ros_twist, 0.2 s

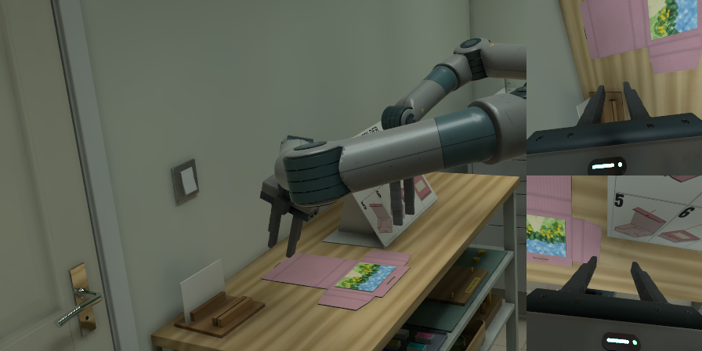R 547 -91 93, 0 0 -100, 12 -99 0, 74. L 647 310 140, 36 -10 -93, -93 -8 -36, 40. Base. Camera -406 1600 794, 62 -74 -28, -78 -62 -11

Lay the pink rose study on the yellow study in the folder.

right_twist: {linear: {x: 0.000, y: 0.002, z: 0.000}, angular: {x: 0.00, y: 0.00, z: 0.00}}
right_gripper: {position: 0.074}
left_twist: {linear: {x: 0.145, y: 0.166, z: 0.011}, angular: {x: -0.04, y: 0.31, z: -0.03}}
left_gripper: {position: 0.040}
cmd_vel: {linear: {x: 0.000, y: 0.000}, angular: {z: 0.00}}
